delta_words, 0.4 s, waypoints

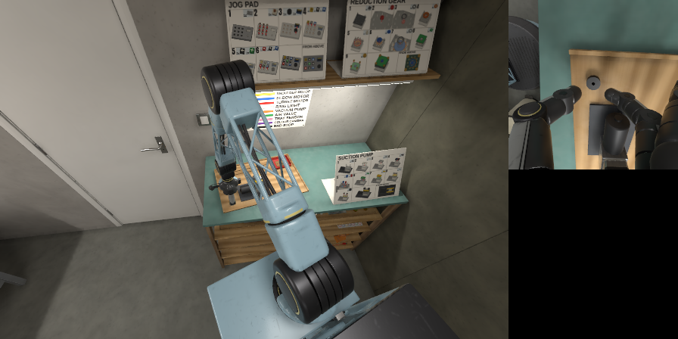R -133 965 631, 0 100 0, -28 0 96, 35, tips 0 -30 176, 30 122 160, 0 28 178, -30 124 157. Camera 1917, 0 75 66, 100 0 0

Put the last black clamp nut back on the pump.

R left 1 down 39 tipaway 0 open 1t500500500i500504496m500500500r500500500
